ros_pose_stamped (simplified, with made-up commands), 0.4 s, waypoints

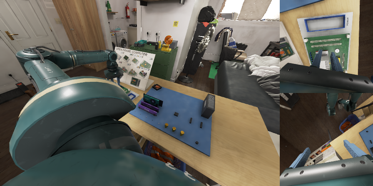R 328 -268 295, 1 1 -100, 0 100 1, 110. L 232 627 109, 0 1 -100, -100 2 0, 28. Base. Head 57 40. Camera 75 71 497, 42 64 -64, 84 -54 0
right_pose: {position: {x: 0.3285, y: -0.2684, z: 0.2952}, orientation: {x: 0.001, y: 1.000, z: 0.003, w: 0.005}}
right_gripper: {position: 0.1100}
left_pose: {position: {x: 0.2325, y: 0.6273, z: 0.1086}, orientation: {x: -0.702, y: 0.713, z: 0.002, w: 0.003}}
left_gripper: {position: 0.0283}
base: {forward: 0.0000, left: 0.0000, turn_left: 0.000}
head: {pan: 0.997, tilt: 0.698}

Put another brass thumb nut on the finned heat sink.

right_pose: {position: {x: 0.3285, y: -0.2685, z: 0.2951}, orientation: {x: 0.001, y: 1.000, z: 0.004, w: 0.005}}
left_pose: {position: {x: 0.2752, y: 0.4783, z: 0.0959}, orientation: {x: -0.699, y: 0.715, z: -0.004, w: 0.000}}
base: {forward: -0.0001, left: 0.0000, turn_left: 0.000}
